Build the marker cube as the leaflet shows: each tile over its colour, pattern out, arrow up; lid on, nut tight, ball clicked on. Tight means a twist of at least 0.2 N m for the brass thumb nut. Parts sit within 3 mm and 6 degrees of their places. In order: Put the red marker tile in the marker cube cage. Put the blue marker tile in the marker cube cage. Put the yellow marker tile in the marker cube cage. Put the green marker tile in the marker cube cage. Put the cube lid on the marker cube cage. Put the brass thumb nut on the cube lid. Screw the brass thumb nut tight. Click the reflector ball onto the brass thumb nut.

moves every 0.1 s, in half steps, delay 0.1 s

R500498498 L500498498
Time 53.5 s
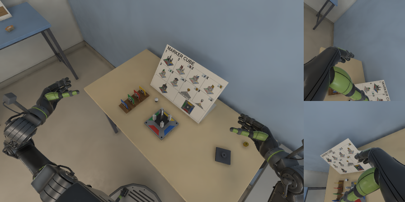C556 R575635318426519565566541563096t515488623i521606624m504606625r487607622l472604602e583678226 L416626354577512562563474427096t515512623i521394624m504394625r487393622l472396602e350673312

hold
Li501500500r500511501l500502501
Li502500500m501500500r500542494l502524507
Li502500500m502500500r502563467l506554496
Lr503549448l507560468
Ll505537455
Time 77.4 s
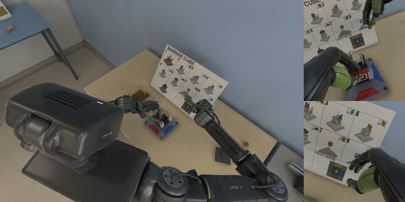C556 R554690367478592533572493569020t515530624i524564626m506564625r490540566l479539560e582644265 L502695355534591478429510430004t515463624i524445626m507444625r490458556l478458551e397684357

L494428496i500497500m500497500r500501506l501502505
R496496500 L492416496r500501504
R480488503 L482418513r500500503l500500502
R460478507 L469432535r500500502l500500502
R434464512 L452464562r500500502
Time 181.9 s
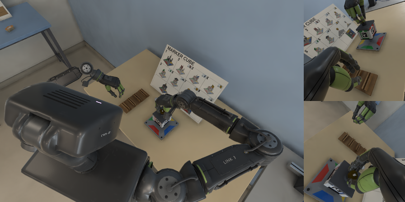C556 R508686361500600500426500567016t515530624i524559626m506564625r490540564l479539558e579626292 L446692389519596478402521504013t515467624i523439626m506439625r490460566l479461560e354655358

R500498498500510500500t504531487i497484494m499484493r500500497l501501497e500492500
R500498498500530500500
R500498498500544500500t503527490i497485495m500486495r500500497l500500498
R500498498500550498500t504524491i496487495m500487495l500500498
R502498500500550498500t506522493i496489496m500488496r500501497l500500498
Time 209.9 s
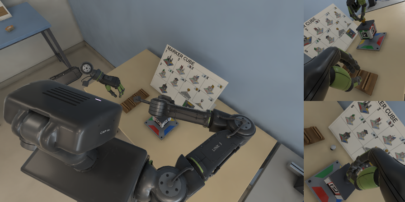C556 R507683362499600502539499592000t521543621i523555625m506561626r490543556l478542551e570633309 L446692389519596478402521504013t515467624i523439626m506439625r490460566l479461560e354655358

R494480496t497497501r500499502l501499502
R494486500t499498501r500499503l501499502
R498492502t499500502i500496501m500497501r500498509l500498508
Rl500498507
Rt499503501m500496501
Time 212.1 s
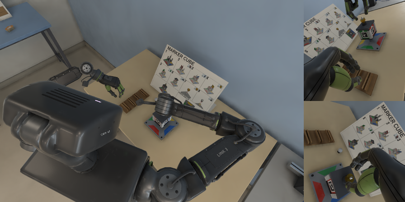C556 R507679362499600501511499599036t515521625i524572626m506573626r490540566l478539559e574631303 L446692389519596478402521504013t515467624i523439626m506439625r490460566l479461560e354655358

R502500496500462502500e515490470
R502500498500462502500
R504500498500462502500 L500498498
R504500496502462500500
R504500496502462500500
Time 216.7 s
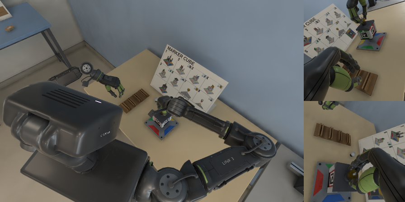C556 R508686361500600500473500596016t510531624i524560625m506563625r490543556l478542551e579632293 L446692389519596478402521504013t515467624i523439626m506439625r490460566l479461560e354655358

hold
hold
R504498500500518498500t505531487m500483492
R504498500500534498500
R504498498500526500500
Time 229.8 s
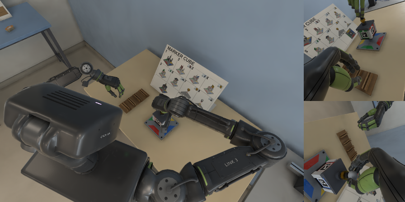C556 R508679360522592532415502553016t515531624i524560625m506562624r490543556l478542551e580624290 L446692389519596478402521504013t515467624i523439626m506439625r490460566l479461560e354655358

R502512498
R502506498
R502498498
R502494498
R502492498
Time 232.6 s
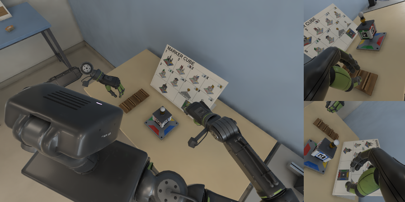C556 R540661339513595529446482582038t515521624i523574625m506573626r490540566l479540559e581624238 L446692389519596478402520504013t515467624i523439626m506439625r490460566l479461560e354655358

hold
hold
hold
hold
hold
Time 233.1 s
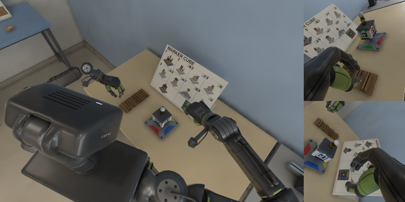C556 R540661339513595529446482582038t515521624i523574625m506573626r490540566l479540559e581624238 L446692389519596478402520504013t515467624i523439626m506439625r490460566l479461560e354655358

hold
hold
hold
hold
hold
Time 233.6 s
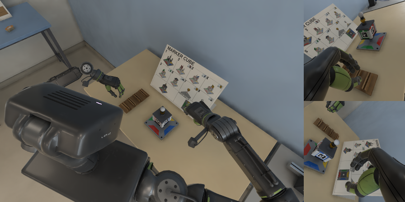C556 R540661339513595529446482582038t515521624i523574625m506573626r490540566l479540559e581624238 L446692389519596478402520504013t515467624i523439626m506439625r490460566l479461560e354655358

done
